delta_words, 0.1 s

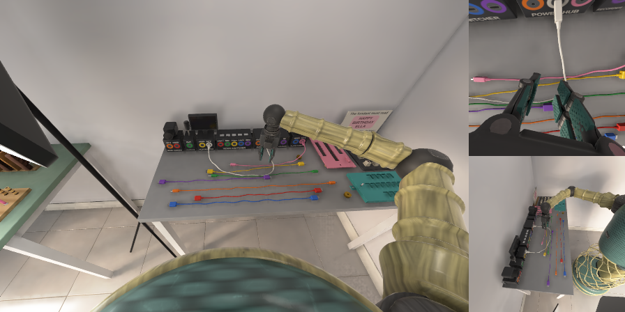R 158 564 567, 1 100 3, 95 0 -30, 35. Base. Camera 644, 0 71 71, 100 0 0

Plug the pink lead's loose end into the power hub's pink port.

R right 0 ccw 13 close 1 B500500500
